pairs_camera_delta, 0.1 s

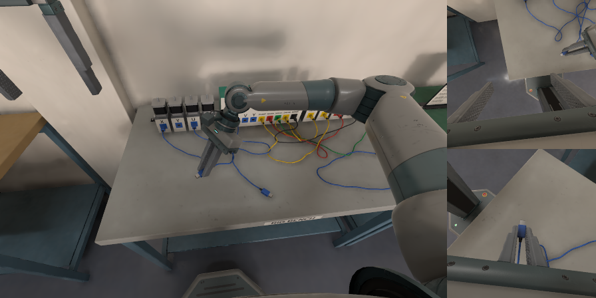R -64 69 585, -40 79 47, -58 -61 54, 17. L -302 -107 316, 0 66 75, 99 -9 8, 128. Base. Camera 592, 0 -66 -75

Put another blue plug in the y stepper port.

R: position x=-48 y=-29 z=+27 rotation rx=+0.4 ry=+16.7 rz=+19.9 grip=-16 | L: position x=+0 y=+0 z=+0 | base forward=+0 left=+0 turn_left=+0.0
